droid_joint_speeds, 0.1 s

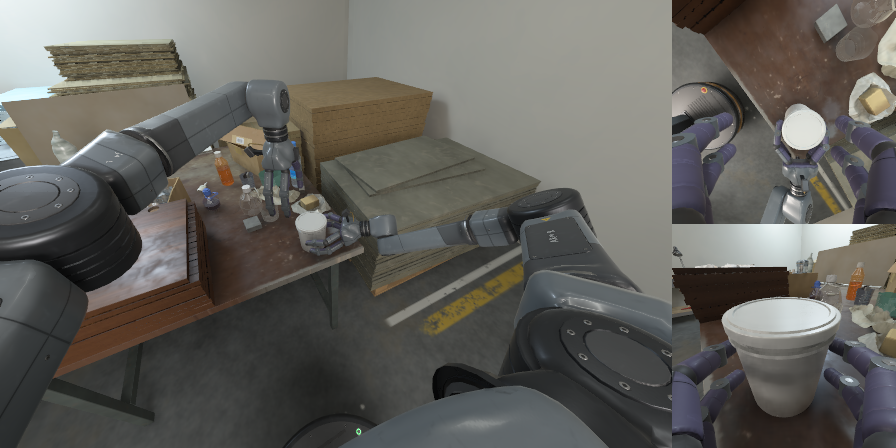R joints 74 66 -119 88 31 38 127, 711 -248 57, 54 80 -26, 83 -56 0, 111, tips 22 -67 176, 22 63 176, -22 63 176, -22 -63 176. L joints 101 -10 -100 31 -74 93 6, 703 -164 263, 0 0 -100, 83 -56 0, 130, tips 22 74 176, 22 -74 176, -22 -74 176, -22 75 176. Torso joints 577. Camera 125 -38 656, 67 -34 -66, -45 -89 0

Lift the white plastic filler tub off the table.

[0.00, 0.00, 0.00, 0.00, 0.00, 0.00, 0.00, 0.32, 0.000, 0.010, 0.000, 0.000, -0.015, 0.000, 0.000, -0.015, 0.000, 0.000, 0.015, 0.000, 0.00, 0.00, 0.00, 0.00, 0.00, 0.00, 0.00, 0.14, 0.000, 0.000, 0.000, 0.000, 0.000, 0.000, 0.000, 0.000, 0.000, 0.000, 0.000, 0.000, 0.000]
